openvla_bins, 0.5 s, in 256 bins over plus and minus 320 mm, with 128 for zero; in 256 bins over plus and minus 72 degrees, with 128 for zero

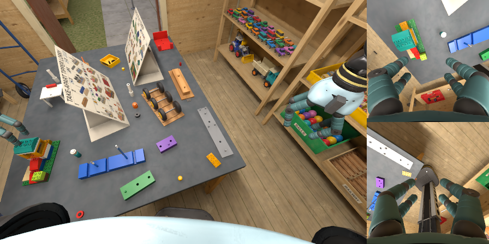R 312 6 400, -5 61 79, 80 50 -33, 46, tips 19 -31 131, 19 31 131, -19 31 131, -19 -31 131. L -550 45 480, 1 63 78, 99 9 -9, 69, tips 18 41 126, 19 -45 130, -19 -44 129, -19 43 129. Base. Head 4 56. Camera 1463, 0 -56 -83

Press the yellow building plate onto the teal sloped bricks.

128 128 128 128 128 128 105 128 128 128 128 128 128 128 128 128 128 128 128 180 134 137 130 153 167 63 128 123 124 128 135 122 128 135 123 128 121 123 128 128 128 128 128
